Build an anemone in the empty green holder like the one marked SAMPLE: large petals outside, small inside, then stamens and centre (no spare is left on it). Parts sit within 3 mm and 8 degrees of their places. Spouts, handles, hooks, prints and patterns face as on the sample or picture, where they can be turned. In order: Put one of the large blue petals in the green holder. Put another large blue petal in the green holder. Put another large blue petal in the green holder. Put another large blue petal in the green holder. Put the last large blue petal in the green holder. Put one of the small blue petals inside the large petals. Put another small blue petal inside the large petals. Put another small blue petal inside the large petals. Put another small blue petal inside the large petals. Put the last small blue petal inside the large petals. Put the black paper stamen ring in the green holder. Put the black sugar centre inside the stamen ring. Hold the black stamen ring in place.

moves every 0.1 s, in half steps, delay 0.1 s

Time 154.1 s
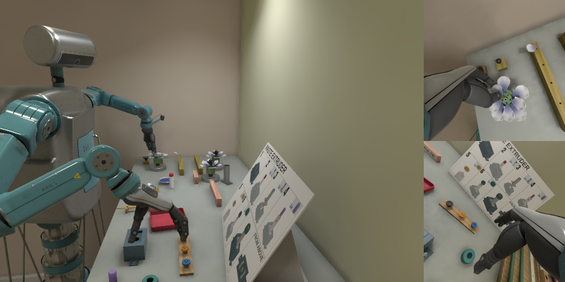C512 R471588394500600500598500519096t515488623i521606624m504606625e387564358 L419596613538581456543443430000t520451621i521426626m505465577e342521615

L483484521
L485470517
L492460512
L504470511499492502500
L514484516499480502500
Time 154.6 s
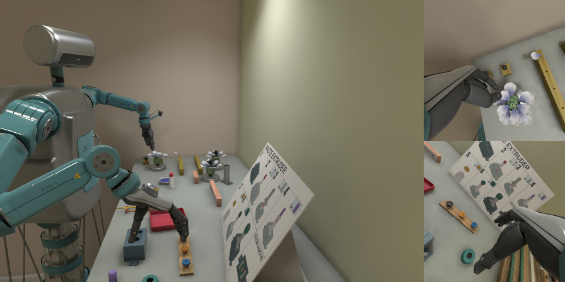C512 R471588394500600500598500519096t515488623i521606624m504606625e387564358 L416590617538581456543443430000t520451621i521426626m505465577e338520613

L531494527498462504500
L545496535496444503500
L558500546496428503500
L565500554496420503500
L568502556495416502500
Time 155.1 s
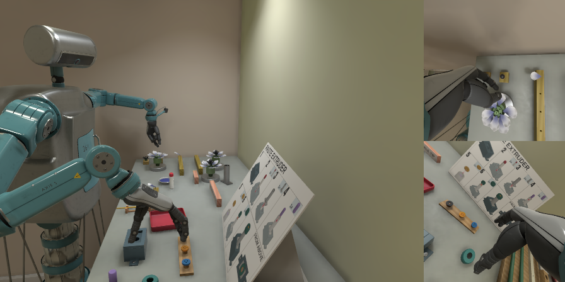C512 R471588394500600500598500519096t515488623i521606624m504606625e387564358 L426587626551582473568442455000t520451621i521426626m505465577e348524616

L566508552496420500500
L555524543497434501500
L542540532498448499500
L526550520500468500500
L511552510500486500500
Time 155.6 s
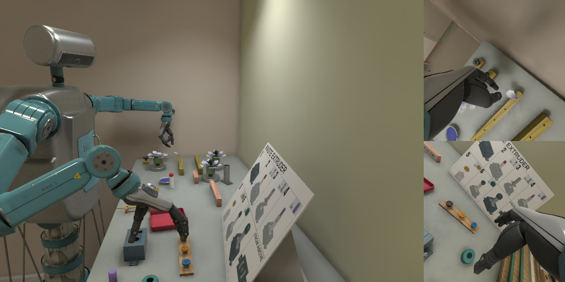C512 R471588394500600500598500519096t515488623i521606624m504606625e387564358 L442592640557582506581442509000t520451621i521426626m505465577e368532616

L506544505
L510532503
L517524502
L523518503
L521512503
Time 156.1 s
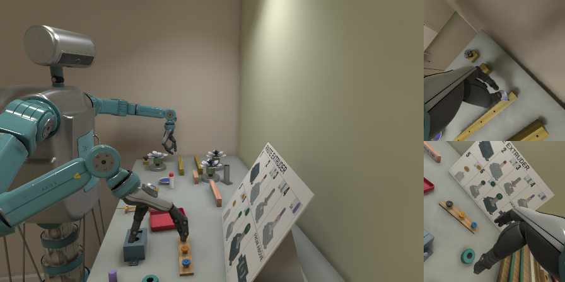C512 R471588394500600500598500519096t515488623i521606624m504606625e387564358 L445603642557582509581443514000t520451621i521426626m505465577e374537615

L516506503
L508502502
hold
L500500500
hold
Lt502490495i500505500
hold
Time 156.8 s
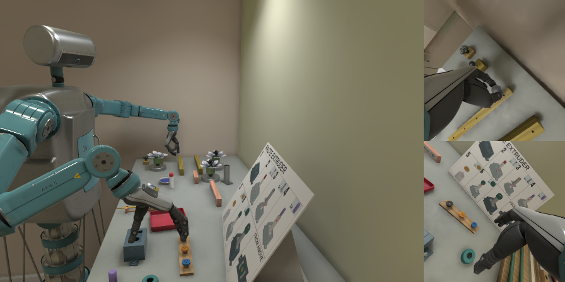C512 R471588394500600500598500519096t515488623i521606624m504606625e387564358 L449605642557582509581442514000t520451621i521426626m505465577e378538614

Lt501491495i500505499
Li500503499
Lt500497498
Lt500497498i500504500
Lt499497498i500503500
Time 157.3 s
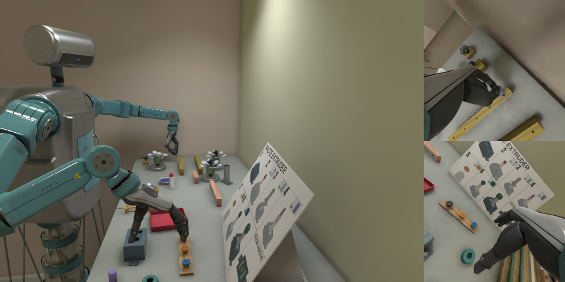C512 R471588394500600500598500519096t515488623i521606624m504606625e387564358 L449605642557582509581442514000t522442616i521431625m505465577e378538614

Lt499497499
Li500503500
Lt500496499i499504500
hold
hold
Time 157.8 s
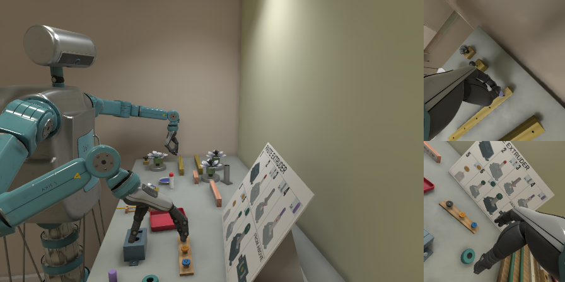C512 R471588394500600500598500519096t515488623i521606624m504606625e387564358 L449605642557582509581442514000t521442617i521432626m505465577e378538614

hold
L500496500
L500488500
L500476500
L500466500
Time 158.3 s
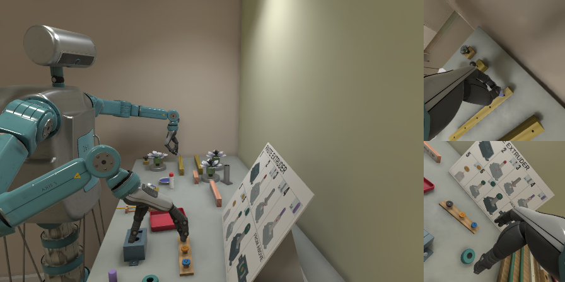C512 R471588394500600500598500519096t515488623i521606624m504606625e387564358 L449604642557582509581443514000t521442617i520432626m505465577e378538614

L500462500
L502466501
L502478501
hold
hold
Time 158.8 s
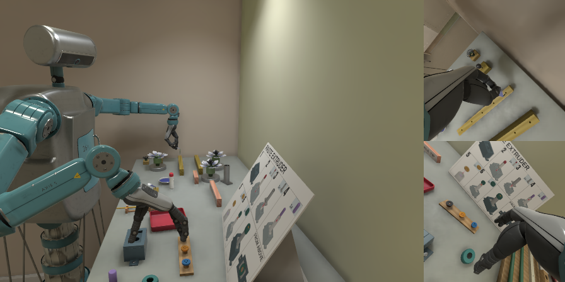C512 R471588394500600500598500519096t515488623i521606624m504606625e387564358 L449595642557582509581442514000t521442617i520432626m505465577e377535615

hold
L499488497500504500500
L496472496500510500500
L489450490500528500500
L483438485502548501500
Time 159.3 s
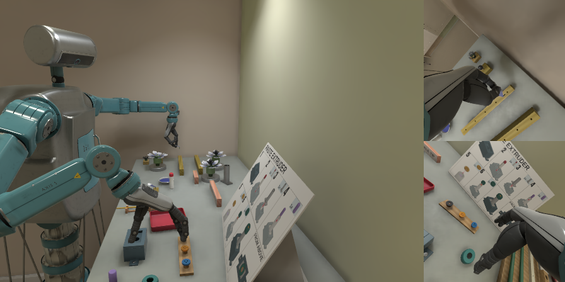C512 R471588394500600500598500519096t515488623i521606624m504606625e387564358 L448591642557582506581443509000t521442617i520432626m505465577e376534615

L475448479503570499500
L473466473503584499500
L471486472500590500500
L472496471500592500500
L473500469500594500500
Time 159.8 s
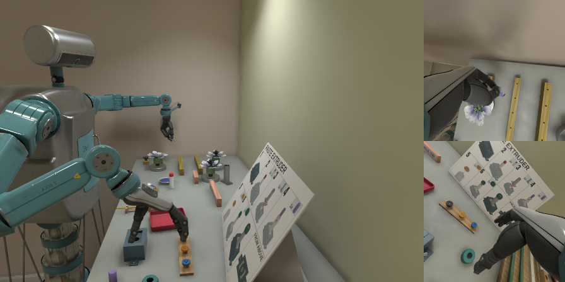C512 R471588394500600500598500519096t515488623i521606624m504606625e387564358 L441581634548582469567443453000t521442617i520432626m505465577e366530617

L474500467501594498500
L474500467501594498500
L475500465501594498500
L476500463501592498500
L476500463501592498500
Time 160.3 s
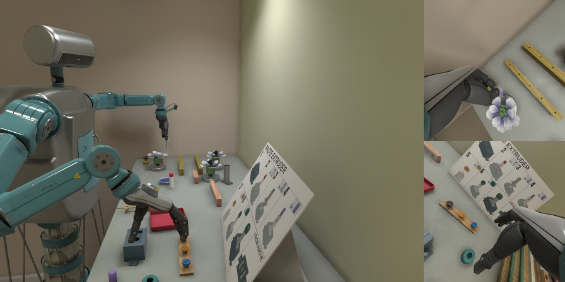C512 R471588394500600500598500519096t515488623i521606624m504606625e387564358 L433581624508582444506443418000t521442617i520432626m505465577e358527617

L477500464501586498500
L480504468498578499500
L485516477498558499500
L490528484500538500500
L495532491500520500500
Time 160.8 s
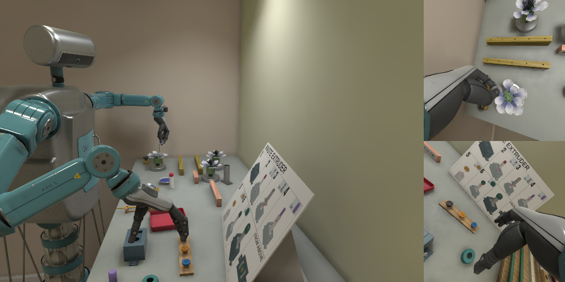C512 R471588394500600500598500519096t515488623i521606624m504606625e387564358 L426583616473582450453443432000t521442617i520432626m505465577e355526617

L497528496
L499516502
hold
L500500500
hold
hold
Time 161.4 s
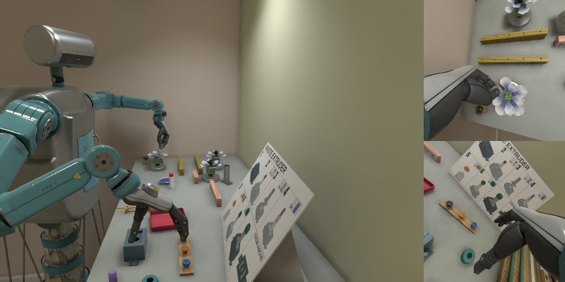C512 R471588394500600500598500519096t515488623i521606624m504606625e387564358 L425588615470582452449443435000t521442617i520432626m505465577e355527617

L500502500
L502504501500498500500
L502506501
L500506500
L500508500
L499510502
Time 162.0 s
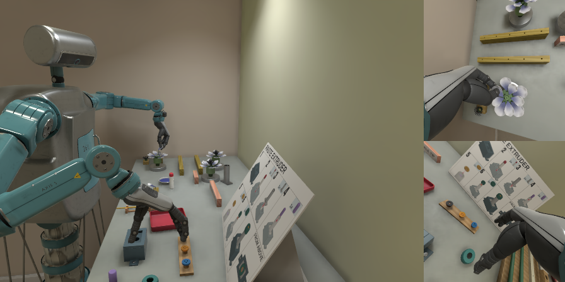C512 R471588394500600500598500519096t515488623i521606624m504606625e387564358 L426589615470582452450443435000t521442617i520432626m505465577e355527617

L500514500
L500520500
L500522500
L500522500
L500518500
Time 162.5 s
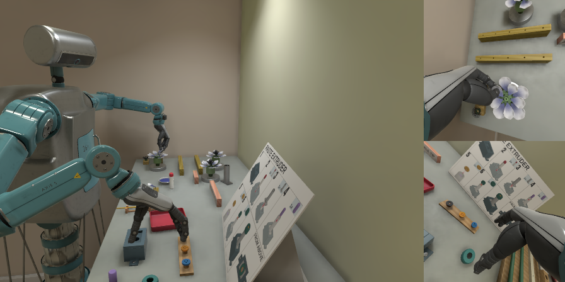C512 R471588394500600500598500519096t515488623i521606624m504606625e387564358 L425594615470582452450443435000t521442617i520432626m505465577e355528617

L500512500
L500506500
hold
hold
Lt500509504i500496500
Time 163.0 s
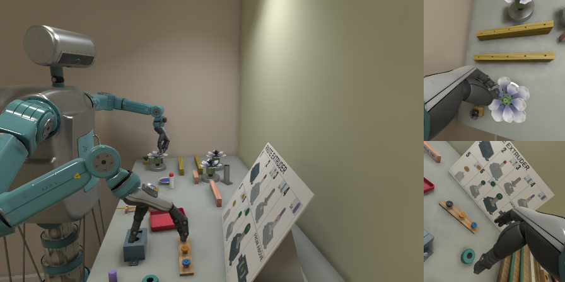C512 R471588394500600500598500519096t515488623i521606624m504606625e387564358 L425596616470582452450443435000t521442617i520432626m505465577e356528617

Lt500512506
Lt500513506
Lt499507503i500497500
Lt499500499
Lt499497498i500498499
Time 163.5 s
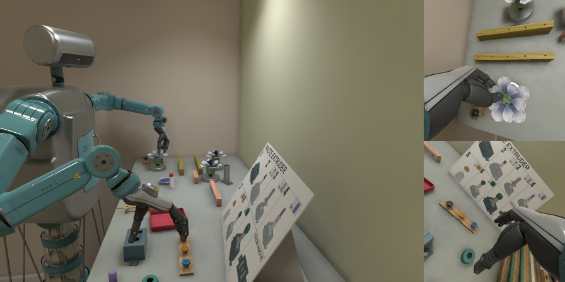C512 R471588394500600500598500519096t515488623i521606624m504606625e387564358 L425596615470582452450443435000t521455623i520428626m505465577e356528617

hold
Li501499499
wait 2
L504498504t499500500
L508494511
L512490517
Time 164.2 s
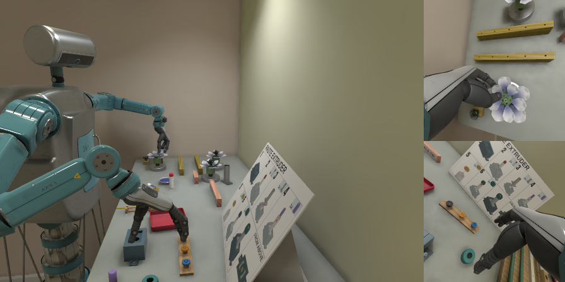C512 R471588394500600500598500519096t515488623i521606624m504606625e387564358 L426596616470582452450443435000t520452621i521426625m505465577e356528617

L514482520
L514470518
L509462513
L504472506
hold
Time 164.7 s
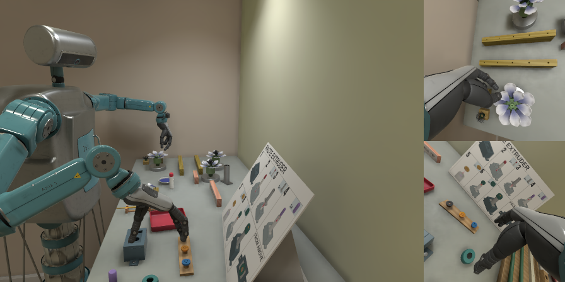C512 R471588394500600500598500519096t515488623i521606624m504606625e387564358 L429590620470582452450443435000t520452621i521426625m505465577e359529617

hold
hold
L489498504505494498500t496523503i500505500m500485537
L479494507512488495500t496526503i500499500m499463548
L459496515521476488500t497526503i500494501m499463539
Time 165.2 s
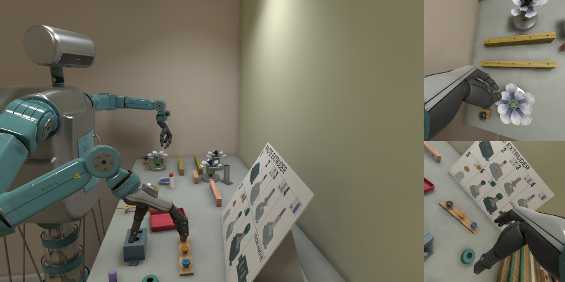C512 R471588394500600500598500519096t515488623i521606624m504606625e387564358 L428589621471583452451445433000t519455622i521427625m505466584e357528617

L442502523532464485500t498518500i500493500
L423520529543452485500t499511500m499484504
L415540532549446486500
L424556527547450490500m500493502
L438562523540456495500
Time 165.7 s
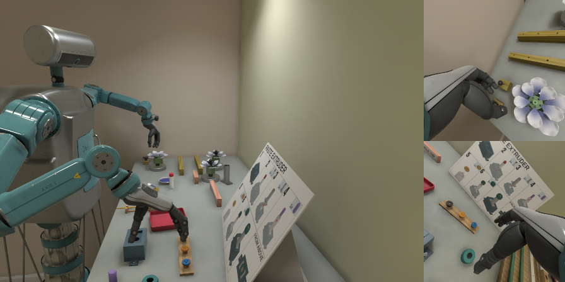C512 R471588394500600500598500519096t515488623i521606624m504606625e387564358 L412593628495597477475476406047t515484624i521422625m504424625e339517613

L458550517530468499500
L474530512519482498500
L488514505509492500500
hold
hold
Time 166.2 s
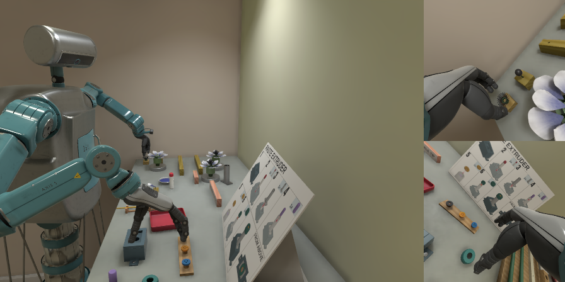C512 R471588394500600500598500519096t515488623i521606624m504606625e387564358 L402604633501600500498500400049t515485624i521422625m504421625e339517613

hold
L500508504
L501516507500498500500
L500524504
L502526501
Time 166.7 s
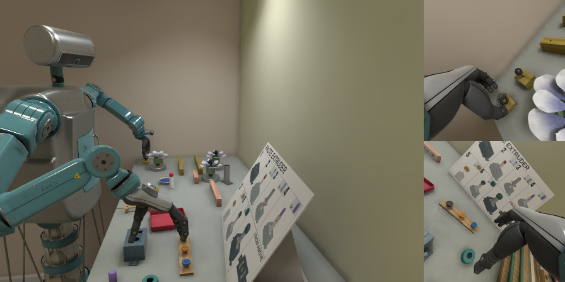C512 R471588394500600500598500519096t515488623i521606624m504606625e387564358 L402606634500600500499500400049t515485624i521422625m504421625e340518614

L501520498
L500512500
L500506500
hold
hold
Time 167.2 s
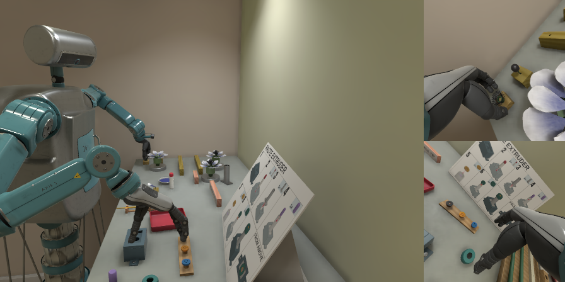C512 R471588394500600500598500519096t515488623i521606624m504606625e387564358 L402610634500600500499500400049t515485624i521422625m504421625e342520615

Lt500496500i500503500m500503500
Lt500494500i500505500m500505500
Lt500494500m500505500
Lt500495500i500505500m500505500
Lt500496500i500504500m500505500
Lt500499500i500501500m500501500
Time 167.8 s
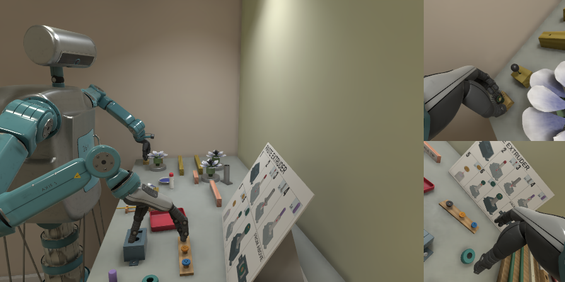C512 R471588394500600500598500519096t515488623i521606624m504606625e387564358 L402610634500600500499500400036t515479624i521427625m504427625e342520615

Lt500498500i500501500m500501500
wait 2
L500496500t500498500i500502500m500501500
L500492500
L500484500
L500476500t500497500m500502500e487498496
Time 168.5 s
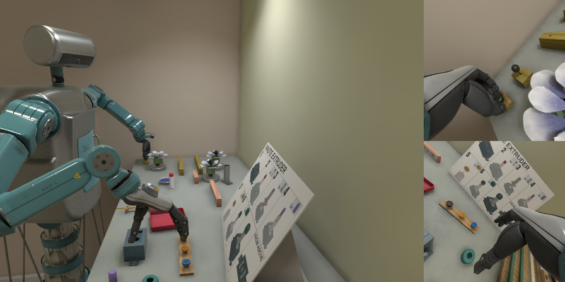C512 R471588394500600500598500519096t515488623i521606624m504606625e387564358 L402609634500600500500500400034t515478625i521429625m504429625e342520614

L500474500
L500476500i500502500
L500486500t500497499
Lt500498499
L500500500
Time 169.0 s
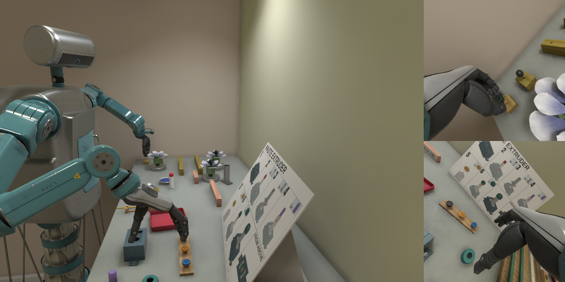C512 R471588394500600500598500519096t515488623i521606624m504606625e387564358 L402604634500600500500500400033t515478625i522429626m504430626e339518613

hold
L500498500t500497500
L502488496500502500500
L509472491500506500500
L523450476500518500500
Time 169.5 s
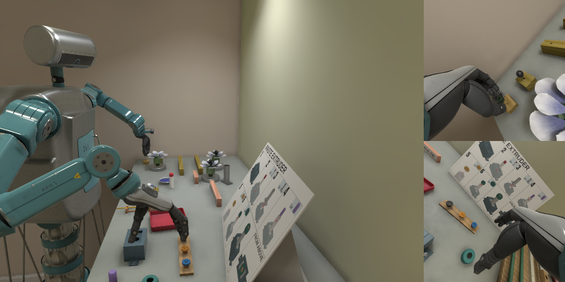C512 R471588394500600500598500519096t515488623i521606624m504606625e387564358 L403602633500600500499500400033t515478625i522429626m504430626e339518613

L542434456500532500500
L561436434501548498500
L575452421501558498500t500498500
L571480424500556500500
L560502438498546499500
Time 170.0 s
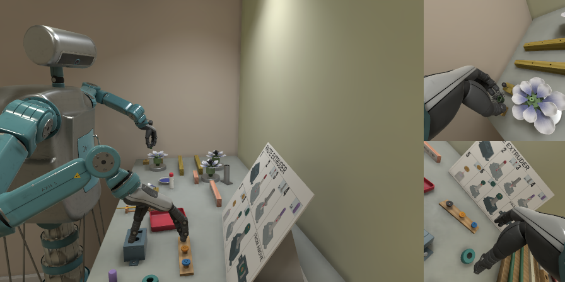C512 R471588394500600500598500519096t515488623i521606624m504606625e387564358 L415588620501600500465501406033t515478625i522429626m504430626e338517613

L538514459498530499500i499501500
L520516478499516497500
L506512492
Lt500498499m500500499
hold
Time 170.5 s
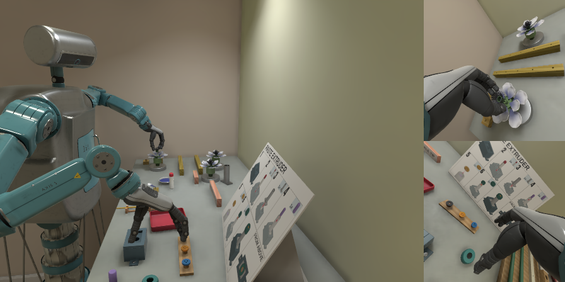C512 R471588394500600500598500519096t515488623i521606624m504606625e387564358 L425590610502600500443501418033t515478625i521429626m504430626e344520615

hold
L500508500498500499500t500497499m500501500
L501514498497500496500i500502499
L500514500t500497500
L499510502
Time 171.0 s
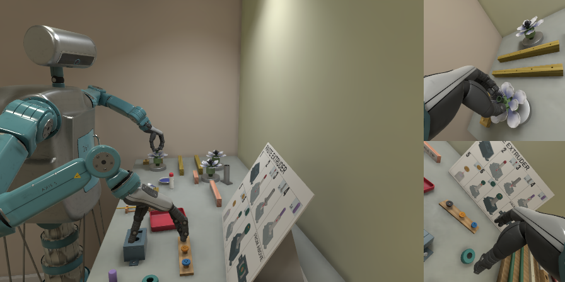C512 R471588394500600500598500519096t515488623i521606624m504606625e387564358 L425592610503600498443500418033t515478624i521429626m504429625e344520615

L499508502
L501508503
L502506501
L500506500
hold
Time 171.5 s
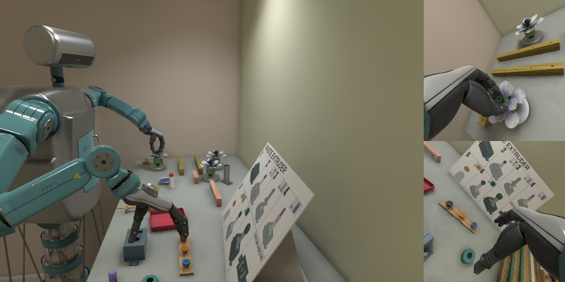C512 R471588394500600500598500519096t515488623i521606624m504606625e387564358 L425594610503600498443501418033t515478625i521429625m504430625e344521615

hold
hold
Lt500498500i500501500
Lt500501500i500501500m500501500
Li500499500m500499500
Lt500502500i500498500m500498500
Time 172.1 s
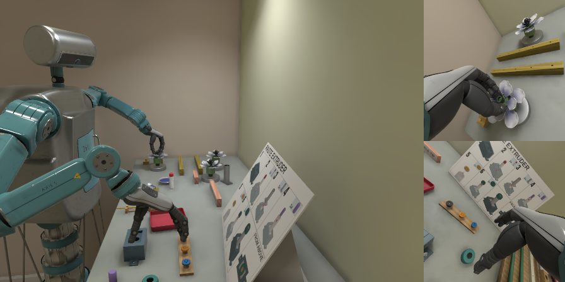C512 R471588394500600500598500519096t515488623i521606624m504606625e387564358 L425595610503600498443501418034t515479625i521429625m504430625e344521615

Lt500502500i500497500m500497500
hold
Li500499500m500498500
hold
L500494500
L500486500
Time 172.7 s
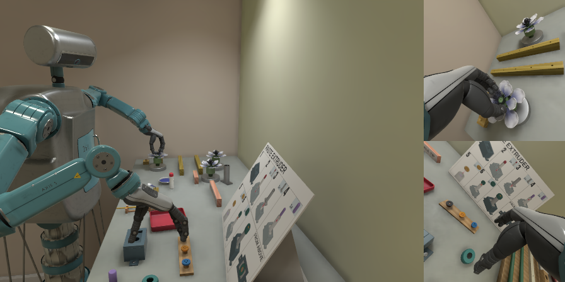C512 R471588394500600500598500519096t515488623i521606624m504606625e387564358 L425595610503600498443501418039t515481625i521426625m504426625e344521615

L499474506500494500500
L498466521500486500500t500499500
L496474545501472503500
L493492572501456503500
L494518589501444503500
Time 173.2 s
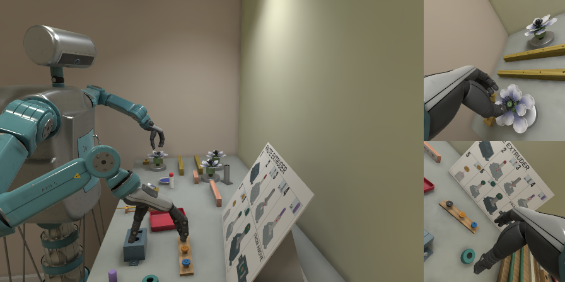C512 R471588394500600500598500519096t515488623i521606624m504606625e387564358 L424588615503600499453500412039t515480625i521426625m504426625e343520615

L493540592500442504500
L492548579502450505500
L493540555503466504500
L497524530502482501500
hold
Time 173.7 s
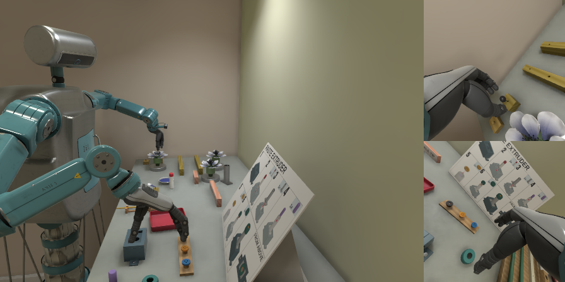C512 R471588394500600500598500519096t515488623i521606624m504606625e387564358 L422597636500600500496500400039t515480625i521426625m504426625e351526616

hold
L500500500
hold
L500506500t500494500i500505500m500505500
L498514499500498500500
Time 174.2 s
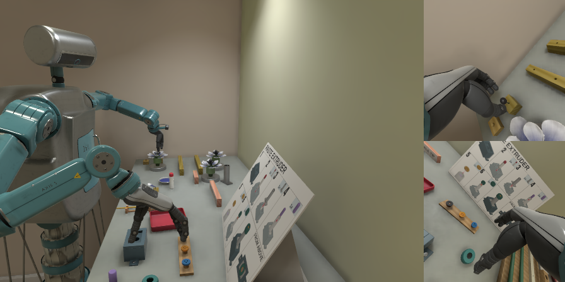C512 R471588394500600500598500519096t515488623i521606624m504606625e387564358 L422598637500600500499500400038t515480625i521427625m504426625e352527616

L498520499i500505500m500505500
L500524500t500497499i500501500m500501500
L500524500t501493498i500504499m500502499
L500518500t500499500i500501500m500502500
Lt500501500
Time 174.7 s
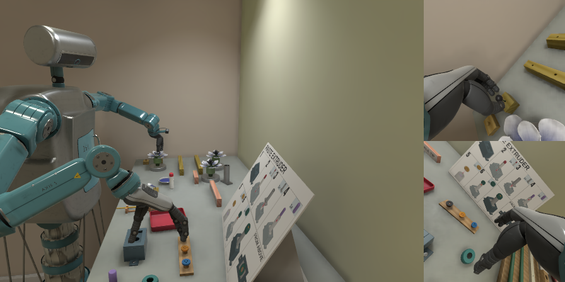C512 R471588394500600500598500519096t515488623i521606624m504606625e387564358 L422604637500600500500500400024t515471624i521433625m504432625e353528617

L500502500
hold
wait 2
Lt500496500i500505500m500506500
Lt500490500i500511500m500505500
Li500508500m500505500
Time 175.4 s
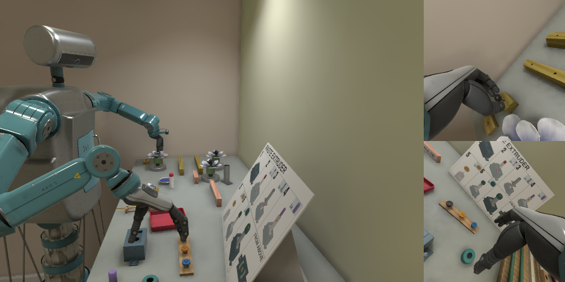C512 R471588394500600500598500519096t515488623i521606624m504606625e387564358 L422604637500600500500500400021t515472624i521435625m504436625e354529617

Lt500497500i500505500m500505500
Lt500501500m500501500
Lt501498499i500504499
L500498500i500503499
L500492500t501496499i500503499m500501499
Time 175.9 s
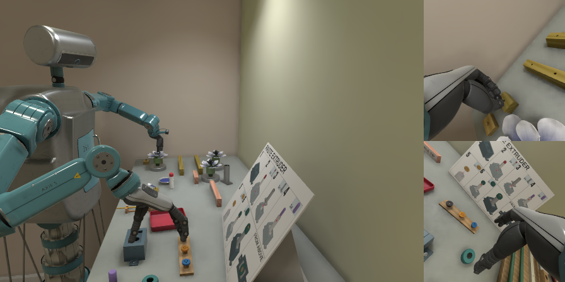C512 R471588394500600500598500519096t515488623i521606624m504606625e387564358 L422604637500600500500500400012t515467624i521441626m504439625e354529617

L500480500t500496499
L500466500i500503499
L500458500
L500456500
L500468500
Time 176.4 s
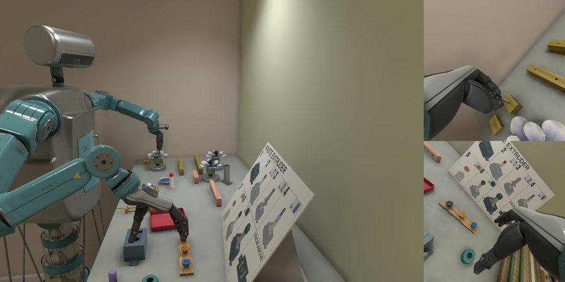C512 R471588394500600500598500519096t515488623i521606624m504606625e387564358 L422596637500600500500500400011t515467624i521441626m504440625e352527616

L500486500
hold
hold
hold
L502490487500508500500
L503478472500518500500
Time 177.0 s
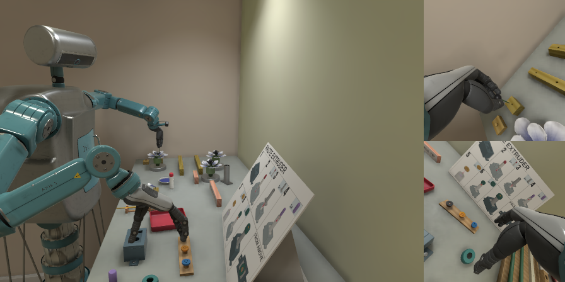C512 R471588394500600500598500519096t515488623i521606624m504606625e387564358 L422593637500600500500500400011t515467624i521441626m504440625e351525616

L505458449502532501500
L507442428504544502500
L509442413504554502500e467484495
L509458409504556502500
L508486424502546501500
